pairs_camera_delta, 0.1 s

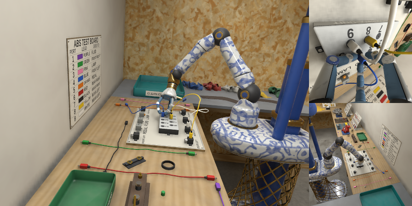R 54 56 1292, -29 91 -29, -39 -39 -83, 24, tips 0 -17 144, 19 11 146, -19 10 146. Base. Camera 516, 8 -95 -31

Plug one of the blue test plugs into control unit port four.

position x=+6 y=-21 z=+4 rotation rx=+3.6 ry=+0.9 rz=-1.7 grip=+8 thumb thumb_x=+0 thumb_y=-11 thumb_z=+4 index index_x=+1 index_y=-1 index_z=+0 middle middle_x=+0 middle_y=+0 middle_z=+0 | base forward=+0 left=+0 turn_left=+0.0
